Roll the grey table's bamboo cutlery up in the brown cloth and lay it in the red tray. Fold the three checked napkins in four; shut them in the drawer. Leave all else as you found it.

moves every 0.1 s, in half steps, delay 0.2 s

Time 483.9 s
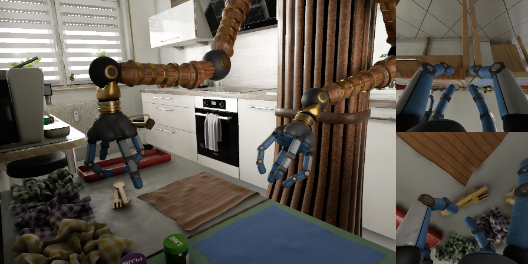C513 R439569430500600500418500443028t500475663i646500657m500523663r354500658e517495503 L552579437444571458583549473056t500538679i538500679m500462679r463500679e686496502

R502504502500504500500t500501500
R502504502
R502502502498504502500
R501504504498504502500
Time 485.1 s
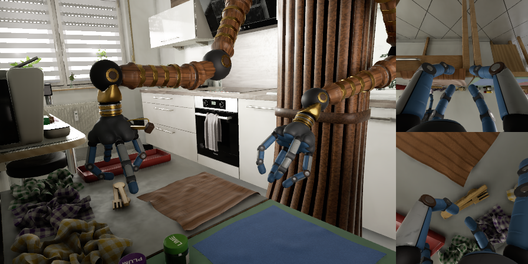C513 R439571430500600500413500450026t500477663i646500657m500523663r354500658e517495502 L552579437444571458583549473056t500538679i538500679m500462679r463500679e686496502

R502504502500504500500
hold
R503502503500504500500
R503502505498504500500
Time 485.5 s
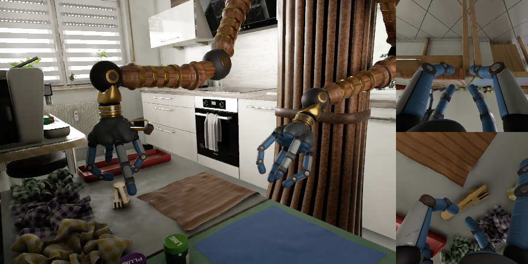C513 R439571430500600501412500453026t500477663i646500657m500523663r354500658e517495502 L552579437444571458583549473056t500538679i538500679m500462679r463500679e686496502

R501504504498504500500
R502504502500504500500
R502502502500504500500
R502502502
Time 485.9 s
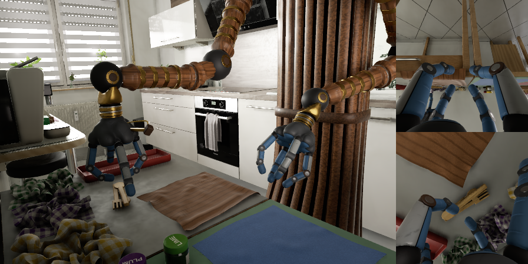C513 R439572430500600500411500455026t500477663i646500657m500523663r354500658e517495502 L552579437444571458583549473056t500538679i538500679m500462679r463500679e686496502

R501504504500502500500
R501502504500504500500
hold
R502502502
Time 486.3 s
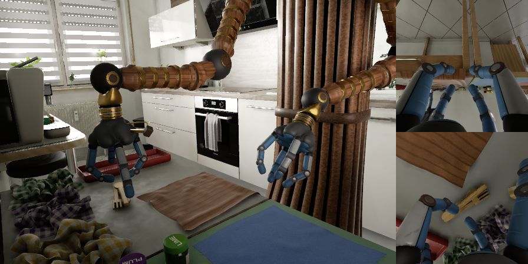C513 R439572430500600500410500457026t500477663i646500657m500523663r354500658e517495502 L552579437444571458583549473056t500538679i538500679m500462679r463500679e686496502

R502502502
hold
hold
R501504504
R503508505
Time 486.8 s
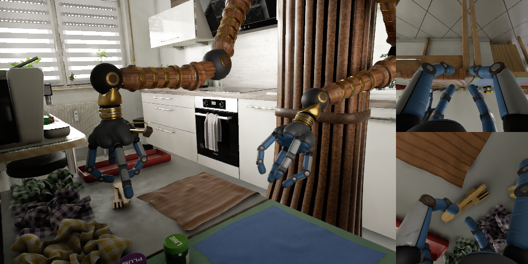C513 R439573430500600500409500458026t500477663i646500657m500523663r354500658e517495502 L552579437444571458583549473056t500538679i538500679m500462679r463500679e686496502

R503514505500502502500
R503518503
R505522503
R503524505
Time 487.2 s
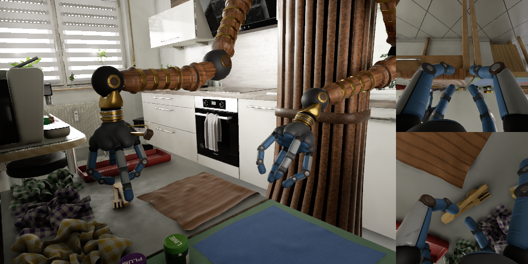C513 R439575430499600500409500459026t500477663i646500657m500523663r354500658e517496502 L552579437444571458583549473056t500538679i538500679m500462679r463500679e686496502

R503522505
R503518505
R502514502498500500500
R502510502
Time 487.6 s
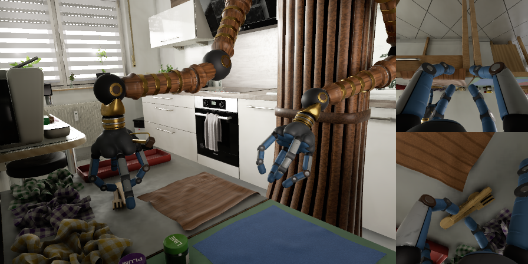C513 R440580430499600500409500459026t500477663i646500657m500523663r354500658e517496503 L552579437444571458583549473056t500538679i538500679m500462679r463500679e686496502

hold
R501502504
hold
hold
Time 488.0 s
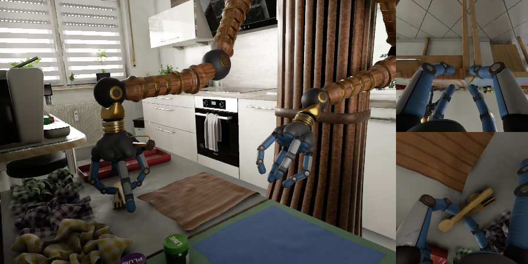C513 R440582430500600500409500459026t500477663i646500657m500523663r354500658e517495503 L552579437444571458583549473056t500538679i538500679m500462679r463500679e686496502

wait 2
R502502502
R502504502
hold
R501502504
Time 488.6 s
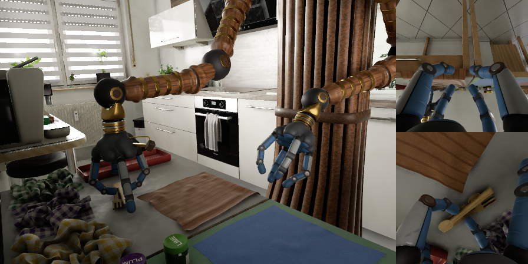C513 R440582430500600500409500459026t500477663i646500657m500523663r354500658e517495503 L552579437444571458583549473056t500538679i538500679m500462679r463500679e686496502

R501504504
hold
hold
hold
